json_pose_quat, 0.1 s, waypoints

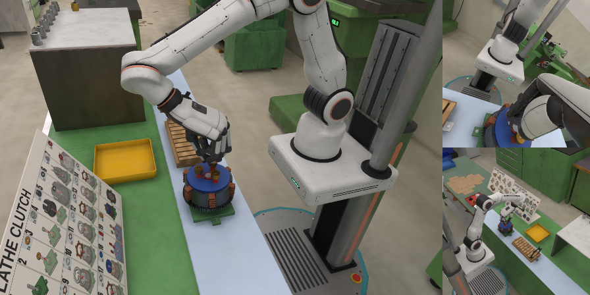R 453 61 980, -8 1 -100, -95 29 7, 0, tips 22 55 175, 34 68 178, 8 68 171, -14 58 89, -30 56 80. Base. Camera 642 705 1498, -26 -77 -59, -95 30 4
{"arm": {"position": [0.453, 0.061, 0.980], "rotation": [0.028, 0.596, -0.802, -0.025], "gripper": 0.000, "thumb": [0.022, 0.055, 0.175], "index": [0.034, 0.068, 0.178], "middle": [0.008, 0.068, 0.171], "ring": [-0.014, 0.058, 0.089], "little": [-0.030, 0.056, 0.080]}, "base": [0.000, 0.000, 0.000]}

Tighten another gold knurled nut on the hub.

{"arm": {"position": [0.452, 0.067, 0.972], "rotation": [0.026, 0.588, -0.808, -0.030], "thumb": [0.022, 0.060, 0.174], "index": [0.032, 0.066, 0.177], "middle": [0.009, 0.076, 0.177], "ring": [-0.014, 0.058, 0.088]}, "base": [0.000, 0.001, 0.001]}
